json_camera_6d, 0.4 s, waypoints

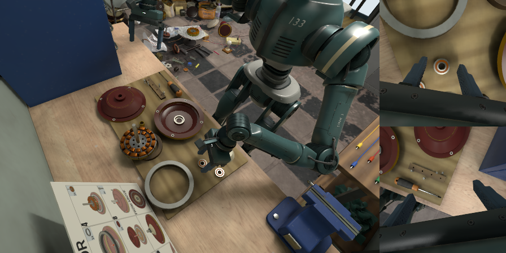R -180 -342 801, -19 80 57, -93 -33 14, 110. L 46 119 685, -41 56 72, -14 -82 56, 58. Base. Camera 667, 8 -57 -82
{"right": {"position": [-0.180, -0.342, 0.801], "rotation": [-0.299, 0.510, -0.806, -0.935, -0.326, 0.140], "gripper": 0.110}, "left": {"position": [0.046, 0.119, 0.685], "rotation": [-0.904, -0.129, -0.409, -0.137, -0.817, 0.561], "gripper": 0.058}, "base": [0.000, 0.000, 0.000]}

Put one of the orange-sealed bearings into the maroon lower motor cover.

{"right": {"position": [-0.180, -0.342, 0.801], "rotation": [-0.299, 0.510, -0.806, -0.935, -0.326, 0.140], "gripper": 0.110}, "left": {"position": [0.045, 0.125, 0.694], "rotation": [-0.903, -0.127, -0.410, -0.136, -0.822, 0.553], "gripper": 0.058}, "base": [0.000, 0.000, 0.000]}
